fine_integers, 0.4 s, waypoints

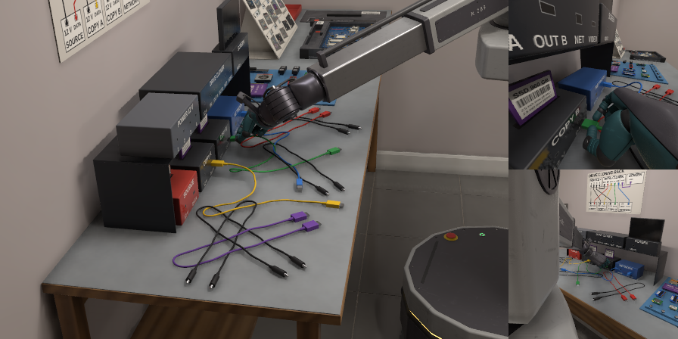R 686 461 35, 59 13 -79, 28 -96 5, 0, tips 17 36 105, 19 61 105, 7 32 69, -7 29 63, -17 31 56. Base. Camera -49 1918 777, 38 -80 -46, -91 -41 -4
68570,46086,3455,-28998,-4418,-9944,0,1725,3584,10478,1860,6078,10470,683,3230,6925,-743,2878,6314,-1683,3068,5557,0,0,0

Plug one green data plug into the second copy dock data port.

67065,45943,3505,-28925,-4388,-10028,0,1884,4704,9824,2034,5151,9942,681,3229,6909,-770,2888,6248,-1598,3073,5606,-12,-22,0
